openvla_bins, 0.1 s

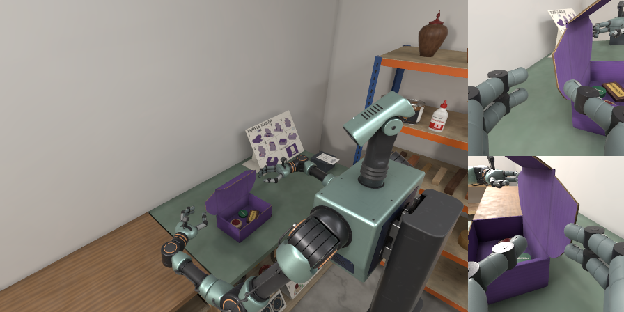R 152 109 1466, -91 29 -29, -41 -53 74, 37, tips 0 -28 146, 12 26 147, -12 27 147. L -156 246 1230, 31 -48 82, 94 30 -18, 36, tips 0 27 145, 12 -26 147, -12 -26 146. Base. Camera 1008, -4 -86 -51

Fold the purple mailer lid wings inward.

125 121 134 123 132 131 76 128 128 128 128 128 128 128 128 128 130 125 133 125 133 119 74 128 128 128 128 128 128 128 128 128 128 128 128
